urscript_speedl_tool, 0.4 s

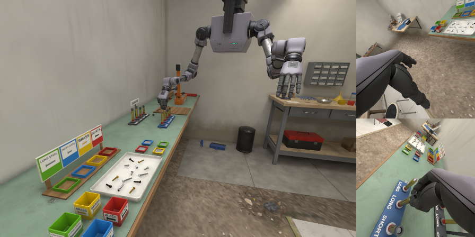R -100 341 1325, 1 100 1, -33 1 -94, 11, tips 15 34 124, 22 59 125, 5 60 125, -12 42 56, -28 40 51. L 458 111 740, 0 100 0, 53 0 85, 96, tips 15 12 123, 26 -105 124, 5 -106 125, -16 -106 122, -40 -102 103. Base. Camera 464, 1 31 95, 100 -2 0

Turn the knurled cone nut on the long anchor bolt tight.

speedl(in_tool([0.003, -0.003, 0.000, 0.00, 0.00, 2.16]), a=5) # right
rq_move(255) # right
set_thumb([-0.001, -0.007, 0.003]) # right
set_index([0.000, 0.005, 0.003]) # right
set_middle([0.000, 0.003, 0.000]) # right
set_ring([0.000, 0.000, 0.000]) # right
set_little([-0.001, 0.002, -0.002]) # right
speedl(in_tool([0.000, 0.000, 0.000, 0.00, 0.00, 0.00]), a=5) # left
rq_move(0) # left
set_thumb([0.000, 0.000, 0.000]) # left
set_index([0.000, 0.000, 0.000]) # left
set_middle([0.000, 0.000, 0.000]) # left
set_ring([0.000, 0.000, 0.000]) # left
set_little([0.000, 0.000, 0.000]) # left
set_base([0.000, 0.000, 0.000])
